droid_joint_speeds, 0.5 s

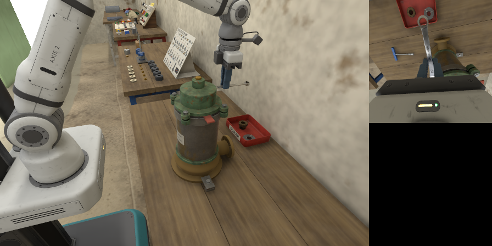R joints -6 28 85 2 68 9, 632 72 291, -1 3 -100, -6 -100 -3, 14. Torso joints 434. Base. Camera 328 -515 582, 21 79 -58, 96 -26 -2

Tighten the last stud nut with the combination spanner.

[0.05, -0.03, 0.04, 0.00, -0.02, 0.44, 1.00, 0.000, 0.000, 0.000, 0.000]
